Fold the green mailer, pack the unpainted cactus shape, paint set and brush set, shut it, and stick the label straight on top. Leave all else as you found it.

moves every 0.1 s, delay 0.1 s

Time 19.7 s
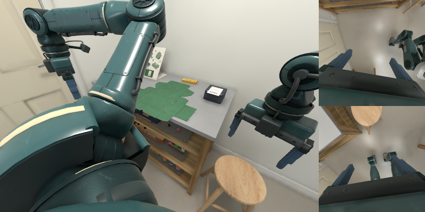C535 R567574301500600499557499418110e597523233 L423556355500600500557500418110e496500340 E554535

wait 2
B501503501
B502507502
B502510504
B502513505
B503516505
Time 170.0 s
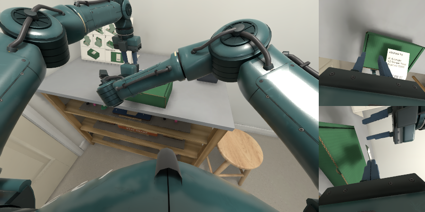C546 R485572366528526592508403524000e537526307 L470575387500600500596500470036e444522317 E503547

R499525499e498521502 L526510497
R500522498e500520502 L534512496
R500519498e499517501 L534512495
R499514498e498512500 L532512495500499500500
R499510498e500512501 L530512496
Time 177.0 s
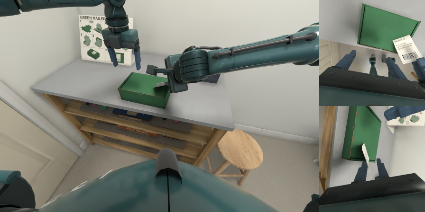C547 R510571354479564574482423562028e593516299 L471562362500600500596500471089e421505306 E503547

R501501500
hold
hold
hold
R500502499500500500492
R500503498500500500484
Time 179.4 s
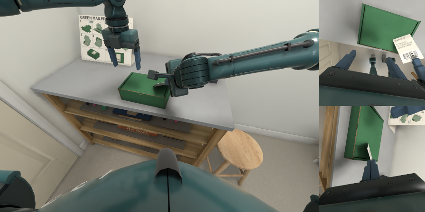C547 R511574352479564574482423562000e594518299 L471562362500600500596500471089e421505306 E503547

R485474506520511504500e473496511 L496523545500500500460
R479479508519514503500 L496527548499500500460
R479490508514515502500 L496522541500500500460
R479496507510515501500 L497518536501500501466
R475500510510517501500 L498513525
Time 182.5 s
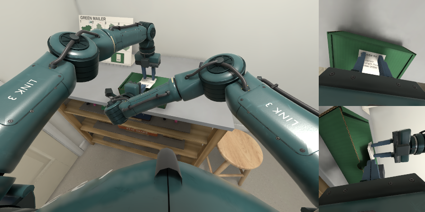C546 R485587362528525593507403524000e537540308 L491591384500600501596500471036e456532318 E503547

R500496499
hold
R499499499
hold
R500500500
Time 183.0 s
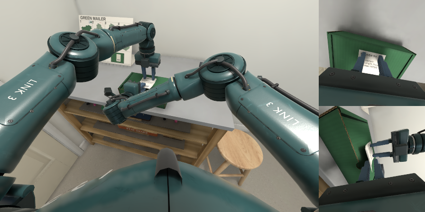C546 R485586362528525593508403524013e537539308 L491591384500600501596500471036e456532318 E503547

R499499495
R497497489
R495495485
R499493484499500500540
R519485483499500500540
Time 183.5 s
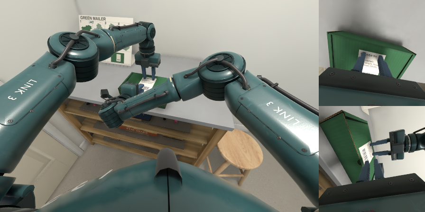C546 R483584357528525592508403524013e536539308 L491591384500600501596500471036e456532318 E503547

R542475482500500500540e539474508 L500506500
R556470484500500500540e550465506 L500499499
R558468485500500500540e545449497 L499491497
R557468486500500500537e539437487 L497490489
R554469486e532434478 L494494480e467476499
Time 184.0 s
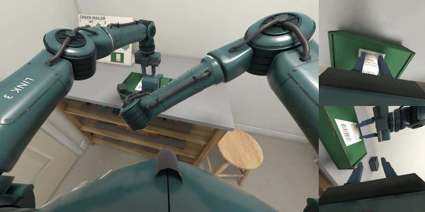C547 R506570347527526593508403525057e554523309 L491589383500600500596500471036e455531317 E503547

R535481491e518458482 L494505484
R514494497500502500500 L497513492
R503501501 L500513498
L500508500
L500507500
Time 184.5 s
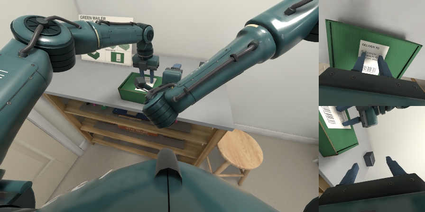C546 R519564344528526592508403524080e563505303 L489591378500600501596500471036e445525317 E503547

L500506500499501500500
L499498499
L499490496
L496489488
L494495480
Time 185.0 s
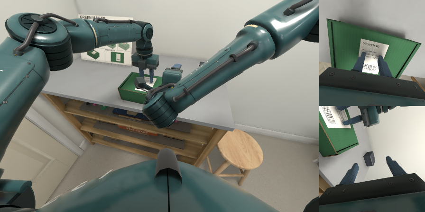C547 R519564344529526592508403525080e563505303 L489589376500600500596500471036e444524317 E503547

L495506484e484491497
L498513493
L500512498
L499508499
hold
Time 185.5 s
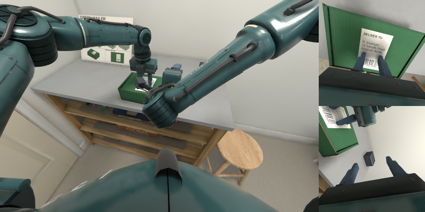C546 R519564344529526592508403524080e563505303 L487592371500600501596500471036e438521316 E503547

L499505500
L499497499
L498490496
L496489488
L494495480
L495505484
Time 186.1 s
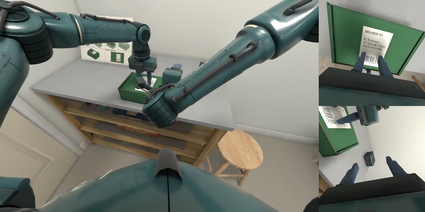C547 R519564344528526592508403525080e563505303 L486589369500600500596500471036e435519315 E503547

L498512492e496499499
L500513498
L500508500
L500506500
hold
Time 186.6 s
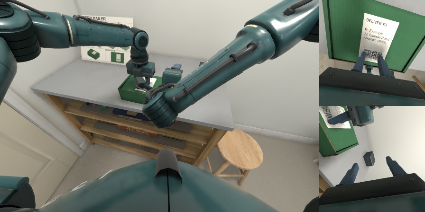C546 R519564344529526592508403524080e563505303 L485592364500600500596500471036e432518314 E503547

hold
hold
hold
R500501501
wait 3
L500483500
L497461500499500500540
L488447498500500500540e490475489
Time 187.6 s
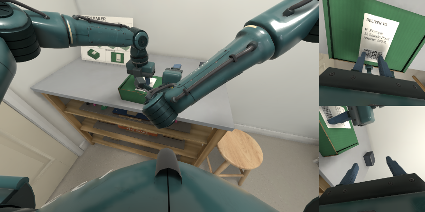C547 R519564344529526592508403525080e563505303 L485590364500600500596500470036e431517314 E503547

R500499500 L477450494500500500540e483474486
L470454493500500500540
L468460493500500500534
L479476496
L492492498
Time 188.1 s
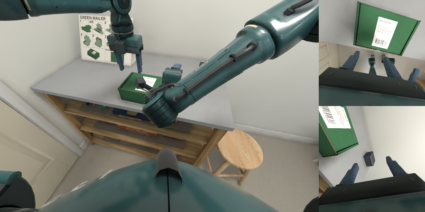C547 R519564344528526592508403525080e563505303 L473564362500600500596500471074e421506307 E503547

hold
hold
hold
hold
L501501501
hold
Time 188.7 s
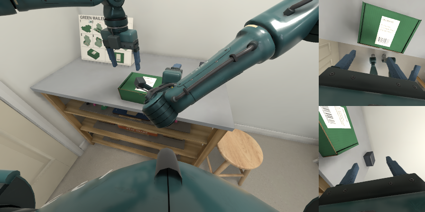C547 R519564344529526592508403525080e563505303 L471562361500600500596500470090e420505306 E503547

hold
hold
hold
hold
hold
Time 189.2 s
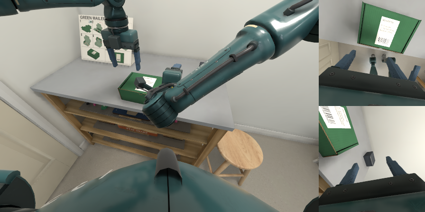C547 R519564344529526592508403525080e563505303 L471563362500600500596500470090e420505306 E503547

hold
hold
hold
hold
hold
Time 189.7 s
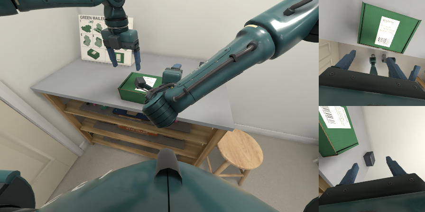C547 R519564344529526592508403525080e563505303 L471563362500600500596500470090e420505306 E503547

done
